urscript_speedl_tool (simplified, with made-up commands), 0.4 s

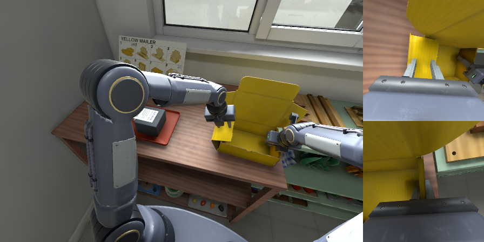R 410 577 384, 15 89 42, 95 -1 -32, 9. L 188 507 438, 39 90 19, 90 -33 -27, 37. Base. Head 18 48. Camera 598, 0 74 67, 100 0 0

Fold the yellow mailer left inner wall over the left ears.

right: speedl(in_tool([0.009, 0.012, 0.004, -0.04, -0.03, 0.03]), a=5)
right: rq_move(236)
left: speedl(in_tool([0.016, 0.001, -0.053, 0.04, -0.03, -0.02]), a=5)
left: rq_move(171)
set_base([0.001, 0.000, -0.003])
set_head([0.00, 0.00])
